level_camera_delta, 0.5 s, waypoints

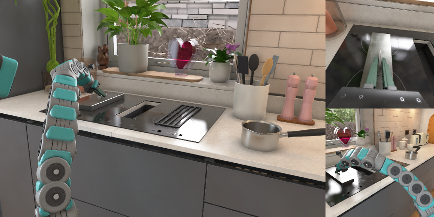R -308 350 1411, 31 61 73, 92 0 -39, 10. Camera 1291, 1 28 96, 100 -3 0

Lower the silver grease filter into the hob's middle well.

R507492495500500500490
